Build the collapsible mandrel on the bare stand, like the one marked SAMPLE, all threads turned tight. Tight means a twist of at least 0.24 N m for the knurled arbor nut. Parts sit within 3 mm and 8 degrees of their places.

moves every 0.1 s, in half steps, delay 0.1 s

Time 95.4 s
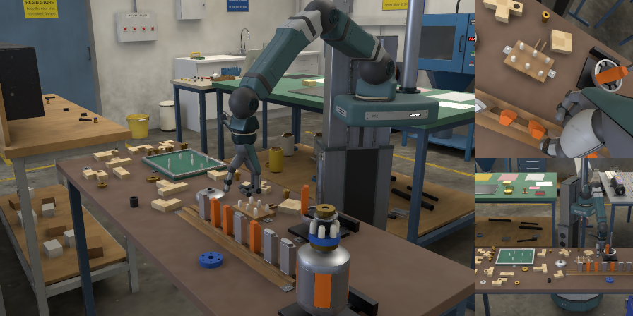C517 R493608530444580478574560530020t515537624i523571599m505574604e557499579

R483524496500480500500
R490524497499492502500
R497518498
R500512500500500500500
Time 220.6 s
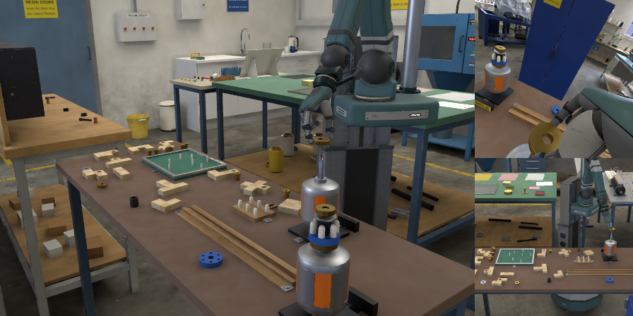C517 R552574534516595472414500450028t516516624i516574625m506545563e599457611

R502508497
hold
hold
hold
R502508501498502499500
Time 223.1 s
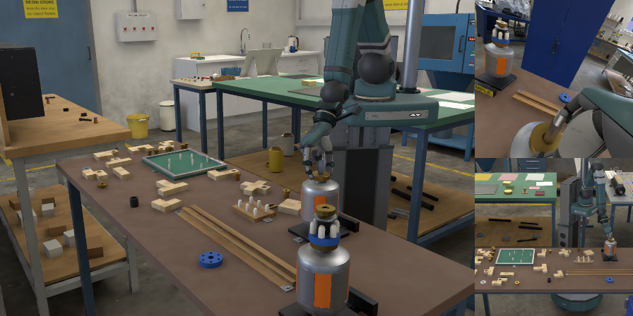C517 R553598533517594470413500451028t517516624i514574625m506545563e586467592

Rt499497500i501503500
Rt500495500i501505500
Rt499491500i500510500m500499505
Rt499494500i500508500m500498507
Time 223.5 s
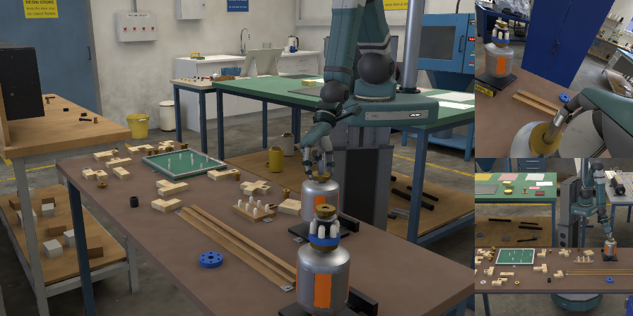C517 R553598533517594470413500451033t516513624i515578625m506545563e586467592

Rt499497500m500499509
Rm500500506
Rt500501500m500501504
R500498500
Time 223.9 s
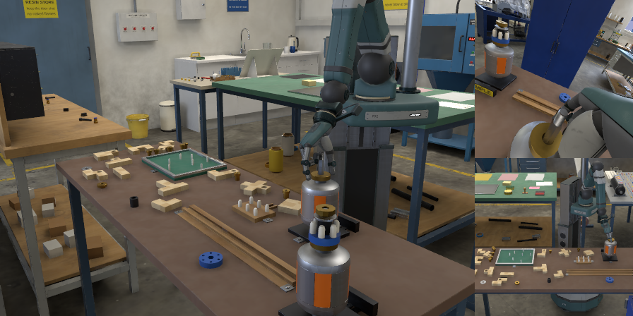C517 R553598533517594470413500451042t515507624i515585625m506543572e586467592

R500484500
R500468500m500500501
R500444503
R502424501
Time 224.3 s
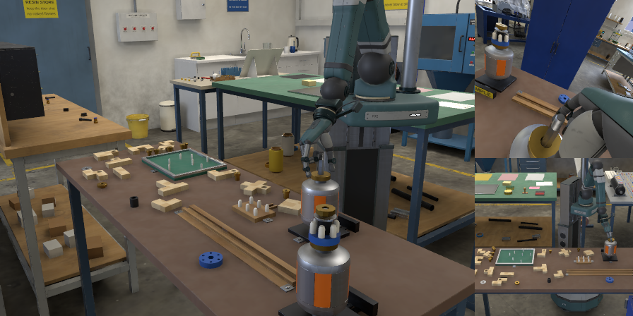C517 R553594533517594470413500451041t515508624i515586625m506544574e588465594

R500420500
R500428500
R500446500
R500462500
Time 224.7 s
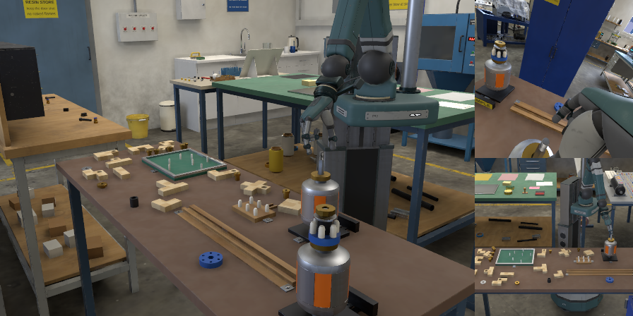C517 R553579534517594470413500451041t515508624i515586625m506544574e597458607

R500480497
hold
hold
R500500500
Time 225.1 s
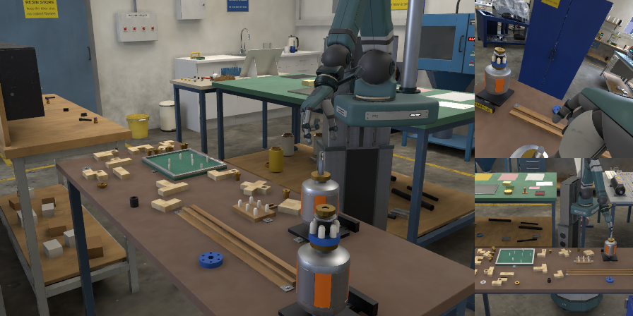C517 R553573533517594470413500451041t515508624i515586625m506544574e600457611

R498502503t500506500i500493500
R488512513502504501500t500512500i500487500
R476524527503506502500i500488500
R460538543505504506500t500510500i500488500
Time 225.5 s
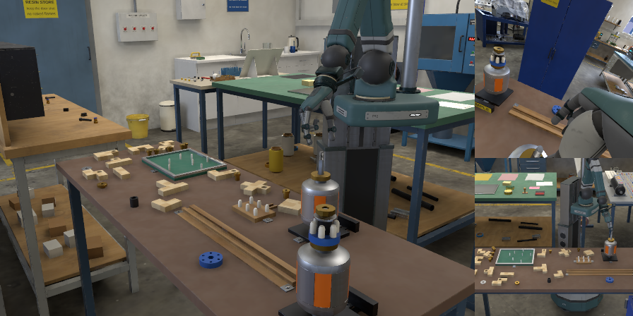C517 R552574535517594470412500452033t515513624i515579625m506544574e599457611

R448550556512502511500t500509500i500495500
R440558563516494516500t500508500i500495500
R436560565520488520500t500503500i500496500
R435560567524486522500i500499500
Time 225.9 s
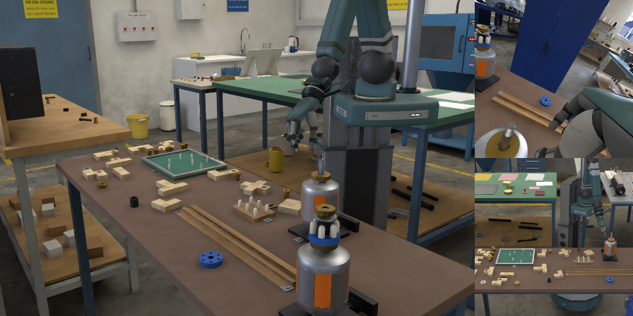C517 R542584545510597477412498452016t515525624i516569625m506544574e591460607

R434560568525484520500t500504499i500495499m500500499
R435560567526484519500t500502500i500499500m500500501
R436562565526484519500t500505499i500494499m500500499
R438564566526482519500t501510497i501489497m500500497
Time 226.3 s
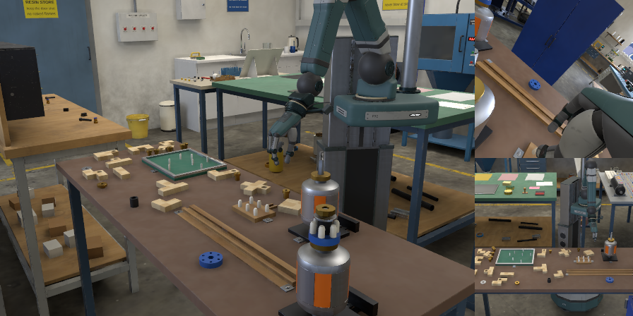C517 R528598560497600496419495442011t515528624i516565625m506543574e578466603

R439566565527482517500t500502500i500498500m500500499
R441570561523486512500t499496501i499505501m500500501
R447572558520492510500t499494502
R459566544513496507500
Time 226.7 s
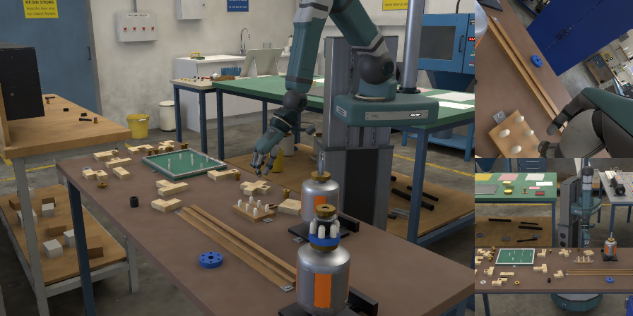C517 R515612573486598513427498431006t515532623i516562625m506543573e563476601

R472554532507500505500
R484540518
R494530508499502502500
R499520502
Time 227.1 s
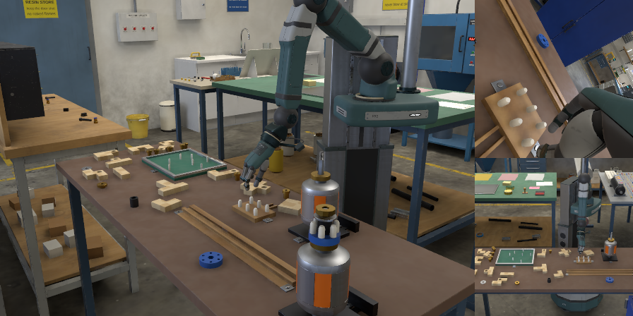C517 R508624580482597519428501430011t515528624i515565625m506544574e552486601

R500512500
R500506500
hold
hold
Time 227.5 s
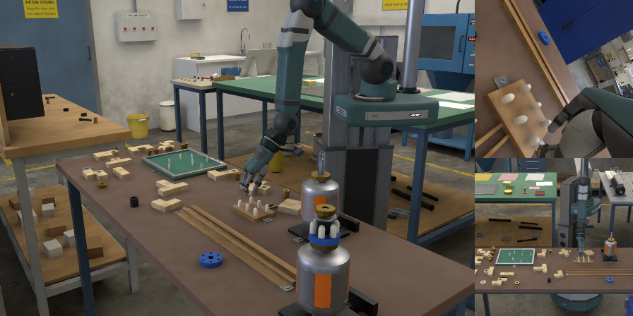C517 R508627581482597519428500431011t515528624i515565625m506544574e550489600

hold
R500512500
R500524500
R500526500
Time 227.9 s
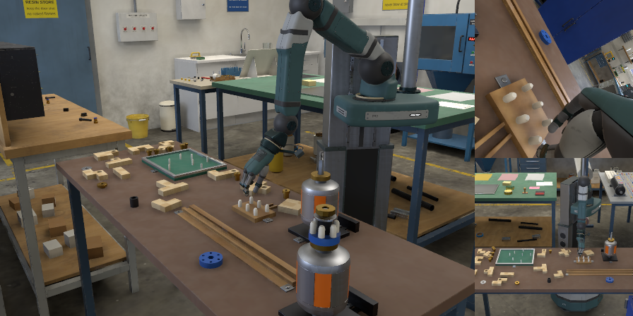C517 R508629581482597519428500431011t515528624i515565625m506544574e550490600

R500520500
R502514501
R502510501
hold
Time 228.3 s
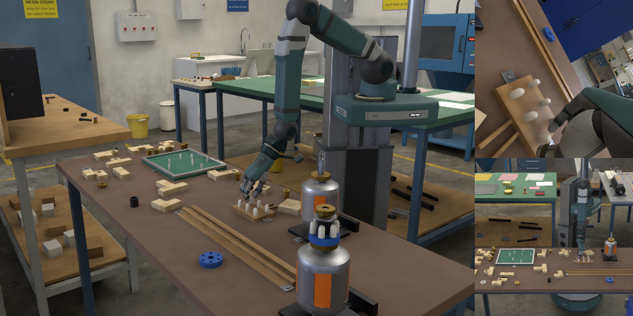C517 R508633581482597519428500431011t515528624i515565625m506544574e547494599

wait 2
R500500500t500506500i500496500
hold
Rt500506500i500496500
Rt500505500i500496500
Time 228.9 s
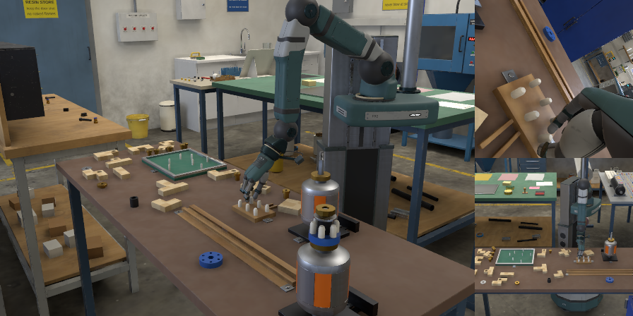C517 R508634581482597519428500431006t515532625i515563625m506544574e547494599

Rt500505500i500496500
Rt500505500i500496500
Rt500502499i500498499
Rt501507497i501493497m500500499
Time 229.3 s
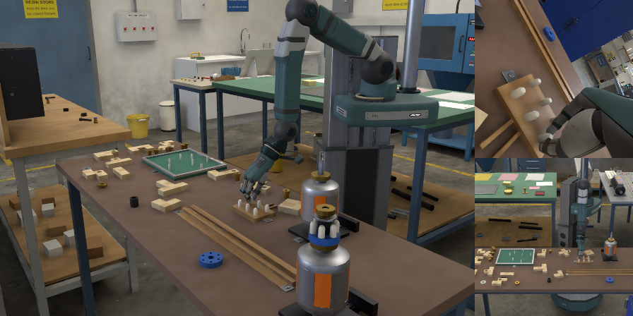C517 R508634581482597519428500431001t515536625i515560626m506544574e547494599

Rt502512496i502489496m500500497
Rt502513495i502488496
Rt501512496m500500497
Rm500500497
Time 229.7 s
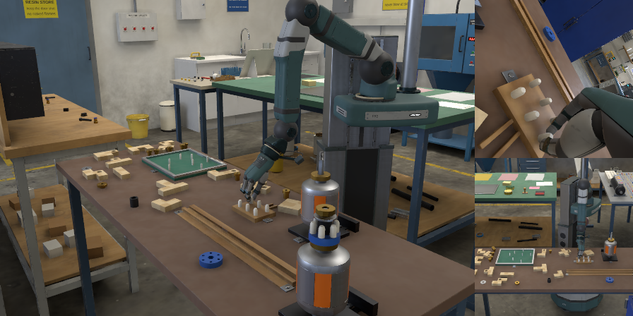C517 R508634581482597519428500431000t515537624i516559625m506544572e547494599

Rm500500497
Rm500500497
hold
R500494500m500500497
R500484500
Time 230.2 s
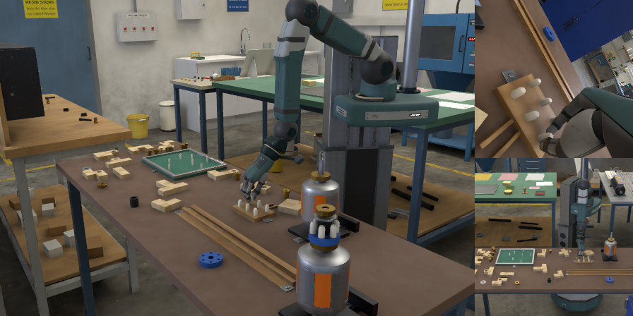C517 R508633581482597519428500431000t515537624i516559625m507544567e547494599

R498466496
R497448490500498500500m500500497
R491436471501494498500
R481436444501490498500
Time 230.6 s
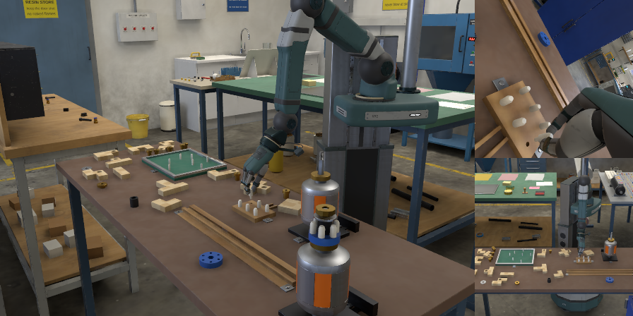C517 R508625579482597518429500430000t515537624i516559625m507544564e551488600

R473446421500488500500
R467460408500486500500
R468472401500484500500
R467482395500486500500
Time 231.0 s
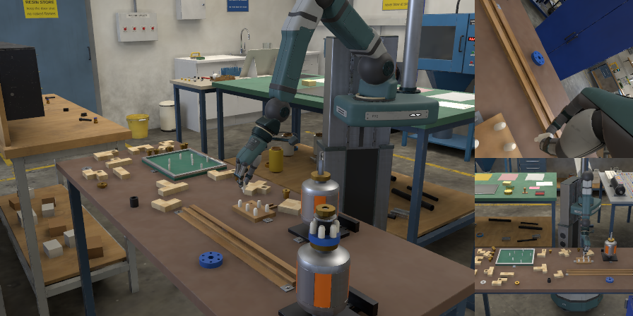C517 R501614562480597517436500423000t515537624i516559625m507544563e558482597

R467488395500486500500
R465492394499488502500
R467498395499488502500
R468500394499488502500
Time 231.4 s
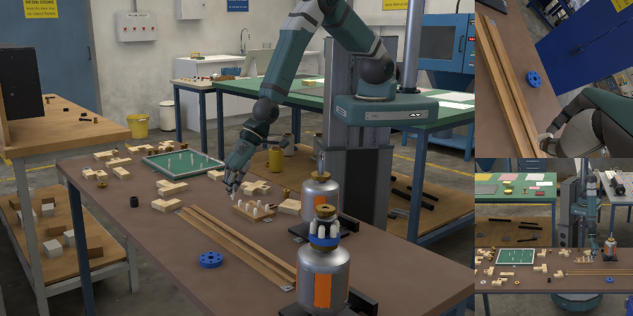C517 R493612540479597515444500417000t515537624i516559625m507544563e558487590

R468502394499490502500
R467506395497490500500
R466510397500492500500
R466514397500492500500
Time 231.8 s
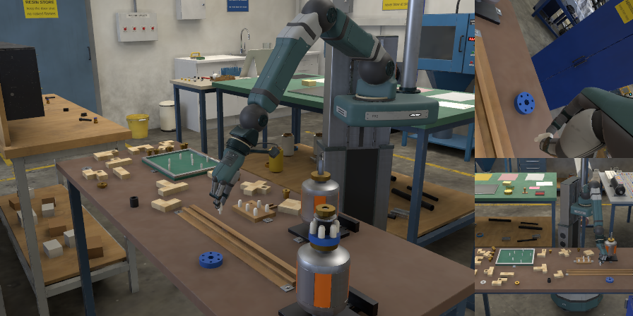C517 R486613518478597513450501413000t515537624i516559625m507544563e556498581

R468522401499492502500
R470532407499492502500
R477542429
R489550457497498500500
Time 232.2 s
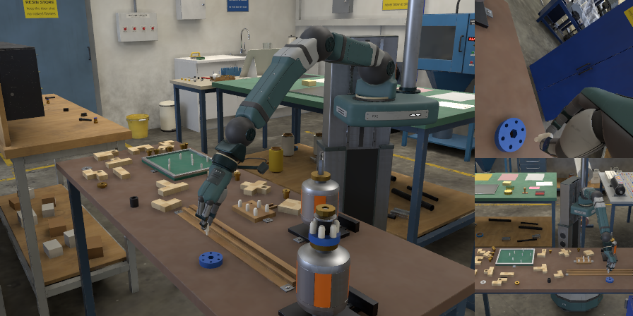C517 R478618498478597513455501411000t515537624i516559625m507544563e554517572

R494546481
R497536493
R500526500
R500516500
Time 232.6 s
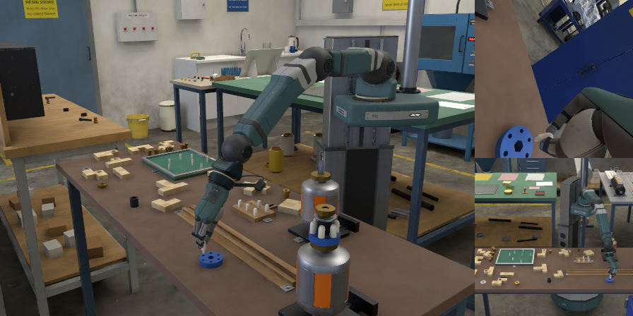C517 R477627494477597512455500410000t515537624i516559625m507544563e553530569

R500510500
hold
hold
hold
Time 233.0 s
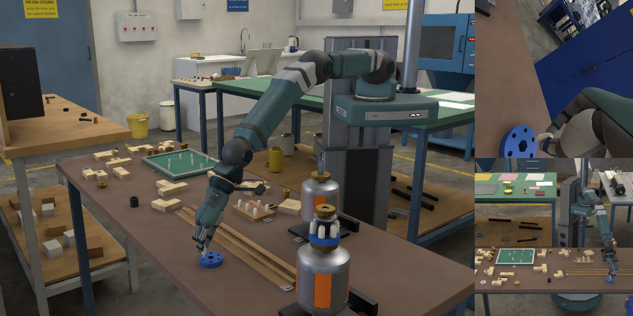C517 R477629494477597511455500410000t515537624i516559625m507544563e553532569

R499502502498500503500
R499504502495500504500
R500504500495500504500
R500506500
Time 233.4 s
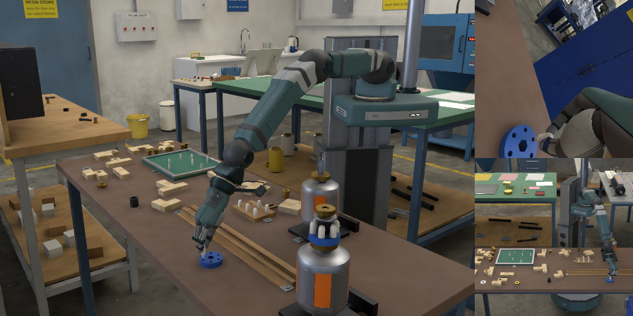C517 R477630494475596509455497411000t515537624i516559625m507544563e553532569

R500506500499500502500
R499508502497500500500
R500510500
R500512500500500500500
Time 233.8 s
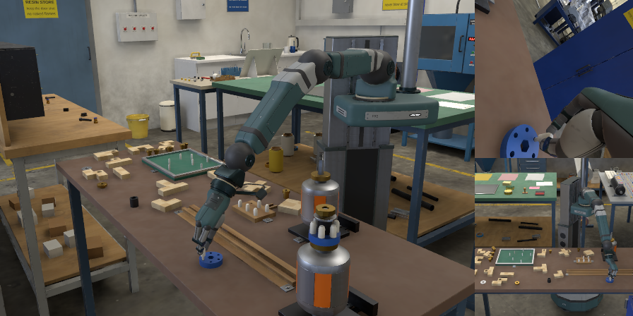C517 R477631494474596508455496411000t515537624i516559625m507544563e553532569

R500512500
R500510500
R500506500
hold
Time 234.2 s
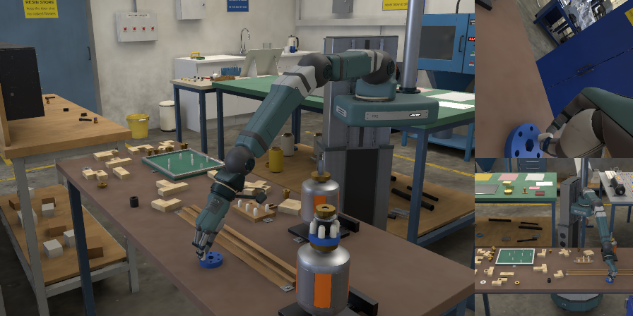C517 R477633494474596508455496411000t515537624i516559625m507544563e552535569

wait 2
Rt501506498i501494498
Rt500501500i500499500
Rt500498500i500502500
Rt500497500i500503500
hold
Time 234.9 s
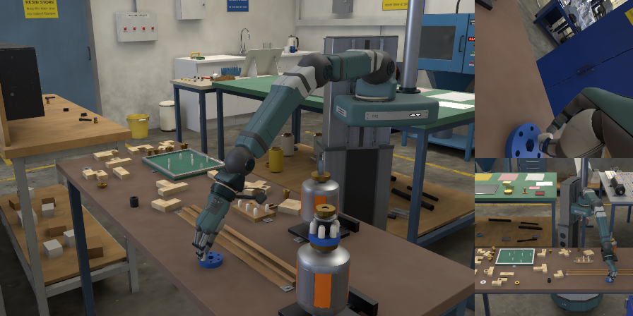C517 R477633494474596508455496411002t515536624i516561625m507544563e552535569

Rt500498500
Rt500497500m500501503
Rt500497500m500499504
R500492500m500499509
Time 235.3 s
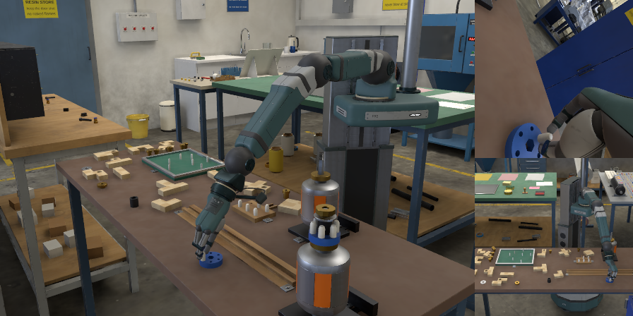C517 R477633494474596508455496411005t515533624i516563625m507544564e552535569

R500480500
R503464507t500499500
R508448516500502500500i499500500m500500502
R518444537m499500502
